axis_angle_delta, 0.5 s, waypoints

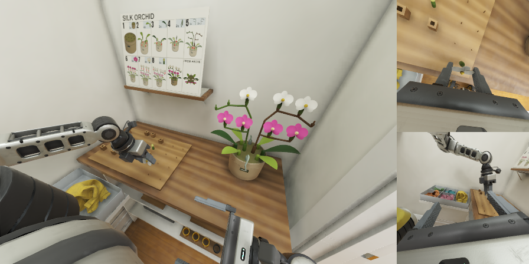R 201 125 179, -24 97 2, 89 21 42, 110. L 311 429 118, 38 -8 -92, 28 -94 19, 46. Base. Head 33 35. Camera 113 49 521, 68 45 -57, 55 -83 0

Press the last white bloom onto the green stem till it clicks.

right position: 0.0 0.0 0.0
left position: 9.7 -9.1 13.4; rotation: -0.58 0.81 0.07 2.0; gripper: 3.6
base: 0.0 0.0 0.0
